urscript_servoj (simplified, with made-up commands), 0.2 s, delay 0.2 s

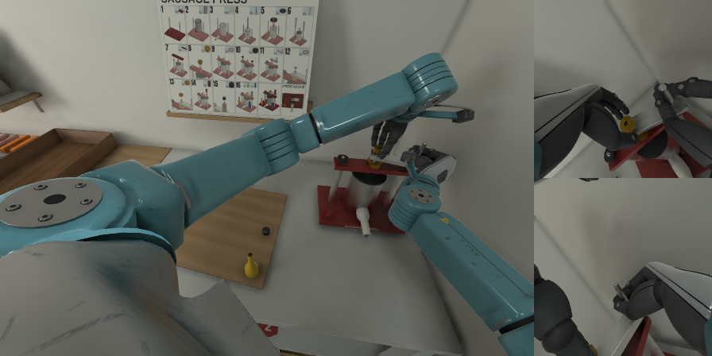R joints 70 -10 -78 51 -28 -50 170, 695 135 237, 69 71 -16, 72 -68 13, 0, tips 14 41 123, 20 48 125, 4 46 123. L joints 79 16 -50 71 23 -104 66, 644 203 234, 0 -1 -100, -79 -61 0, 38, tips 15 -20 124, 24 -73 125, 6 -73 125. Torso joints 350. Base. Head 47 42. Camera 111 61 552, 50 54 -67, 74 -68 0
right: servoj([1.2289, -0.1789, -1.3602, 0.8842, -0.4952, -0.8747, 2.9715])
right: rq_move(255)
right: set_thumb([0.014, 0.041, 0.123])
right: set_index([0.020, 0.048, 0.125])
right: set_middle([0.004, 0.046, 0.123])
left: servoj([1.3731, 0.2877, -0.8699, 1.2324, 0.4064, -1.8116, 1.1511])
left: rq_move(154)
left: set_thumb([0.015, -0.020, 0.124])
left: set_index([0.024, -0.073, 0.125])
left: set_middle([0.006, -0.073, 0.125])
set_torso([0.350])
set_base([0.000, 0.000, 0.0000])
set_head([0.8268, 0.7392])

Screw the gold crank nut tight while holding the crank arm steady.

right: servoj([1.2290, -0.1784, -1.3604, 0.8851, -0.4949, -0.8748, 2.9704])
right: set_thumb([0.019, 0.056, 0.116])
right: set_index([0.019, 0.037, 0.120])
right: set_middle([0.004, 0.044, 0.122])
left: servoj([1.3733, 0.2863, -0.8700, 1.2311, 0.4044, -1.8153, 1.1556])
left: rq_move(171)
left: set_thumb([0.015, -0.026, 0.124])
left: set_index([0.024, -0.068, 0.125])
left: set_middle([0.006, -0.068, 0.125])
set_base([0.000, 0.000, -0.0001])
